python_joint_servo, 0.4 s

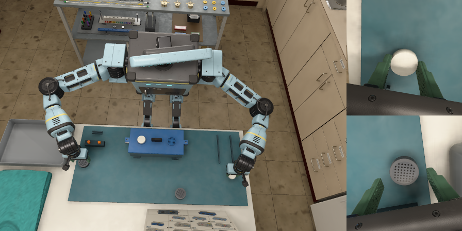R joints 108 69 -93 99 85 -80 30, 485 -424 72, 1 0 -100, 1 -100 0, 74. L joints 94 60 -77 87 80 -83 26, 527 411 41, 1 -1 -100, -2 -100 1, 43. Torso joints 420. Base. Camera 892 14 1358, -48 4 -88, -2 100 5
right.servo_j([1.877, 1.202, -1.619, 1.727, 1.489, -1.399, 0.527])
right.gripper.move(0.074)
left.servo_j([1.638, 1.046, -1.352, 1.527, 1.399, -1.447, 0.452])
left.gripper.move(0.043)
torso.move(0.420)
base.move(0.000, 0.000, 0.000)

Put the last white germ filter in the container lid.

right.servo_j([1.880, 1.204, -1.617, 1.729, 1.490, -1.401, 0.527])
left.servo_j([1.695, 1.044, -1.370, 1.748, 1.409, -1.513, 0.673])
left.gripper.move(0.040)
torso.move(0.419)
